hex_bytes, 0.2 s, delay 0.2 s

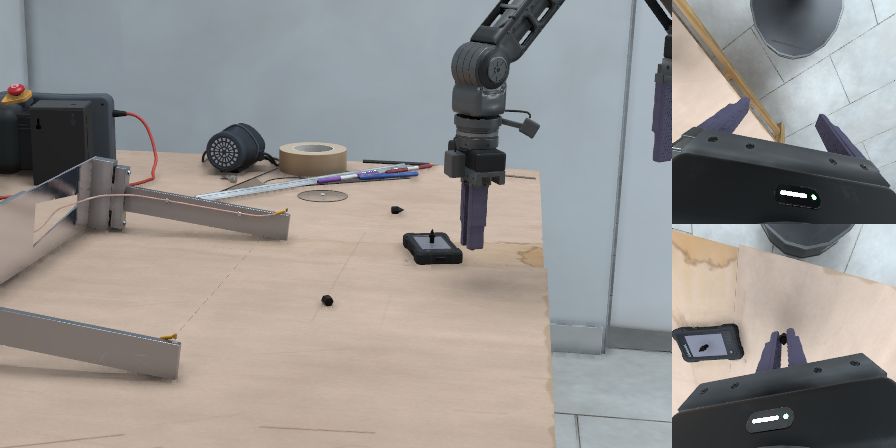R 213 449 1639, 0 100 1, 29 1 -96, 12. L 440 256 1302, 0 100 0, 58 0 -81, 110. Camera 518, 0 25 97, 100 -1 0

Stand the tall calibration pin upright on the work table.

7EA8138C3800800800FFF800800800800800800000
